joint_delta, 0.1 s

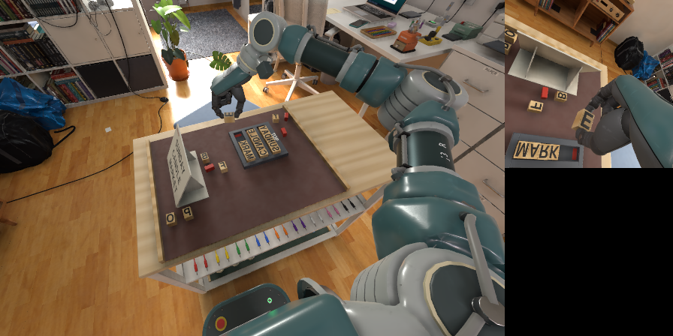R joints 86 51 -78 90 109 -69 -36, 569 -133 180, -1 1 -100, 30 95 0, 14, tips 15 27 124, 15 67 125, 6 45 63, -10 43 56, -22 42 51. Torso joints 576. Base. Camera 122 -30 547, 54 -21 -81, -36 -93 0

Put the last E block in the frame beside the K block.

R445469505381533464305486t501514496i502487496m500500501r500499500l501500500 T501 B500500500
